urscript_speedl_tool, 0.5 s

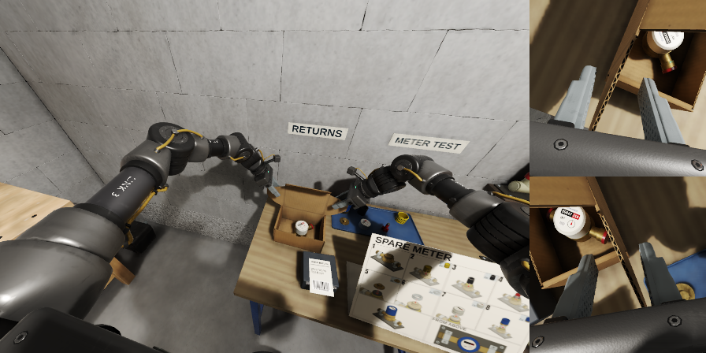R 297 539 496, -50 82 28, 48 0 88, 40. L 55 540 569, 57 82 -6, -9 -1 -100, 41. Base. Head 14 39. Camera 733, 0 63 78, 100 0 0

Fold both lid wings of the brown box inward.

speedl(in_tool([0.001, 0.000, 0.002, 0.00, 0.00, 0.01]), a=5) # right
rq_move(255) # right
speedl(in_tool([0.000, 0.001, 0.002, 0.00, 0.00, 0.00]), a=5) # left
rq_move(254) # left
set_base([0.000, 0.000, 0.000])
set_head([0.00, 0.00])
